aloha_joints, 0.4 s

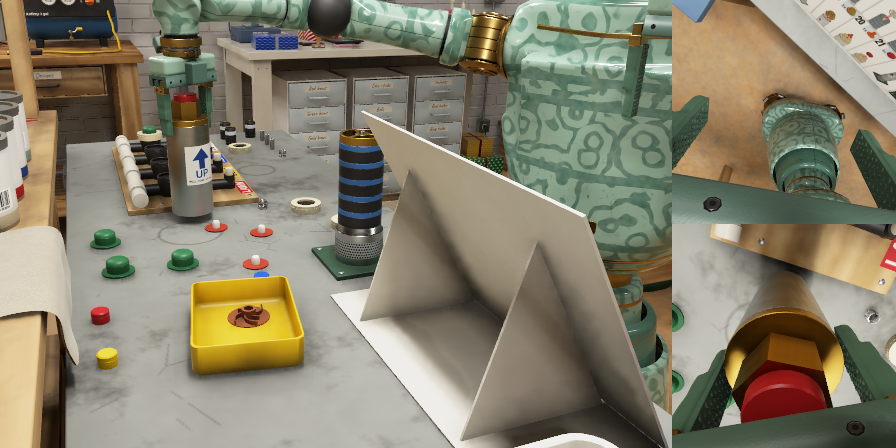R joints 122 56 -112 46 -116 114 -142, 565 -575 178, -1 -1 -100, -100 -4 1, 76. L joints 133 39 -97 88 159 -129 96, 527 219 305, 0 0 -100, 0 -100 0, 110. Torso joints 234. Base. Camera 1263 372 430, -71 -61 -36, -65 76 1
[2.316, 0.680, -1.693, 1.531, 2.783, -2.254, 1.682, 1.00, 2.127, 0.972, -1.961, 0.795, -2.031, 1.993, -2.475, 0.69, 0.234, 0.000, 0.000, 0.000]

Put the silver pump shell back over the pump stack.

[2.315, 0.684, -1.692, 1.535, 2.782, -2.252, 1.682, 1.00, 2.318, 0.969, -2.015, 0.958, -2.097, 2.160, -2.498, 0.60, 0.234, 0.000, 0.000, 0.000]
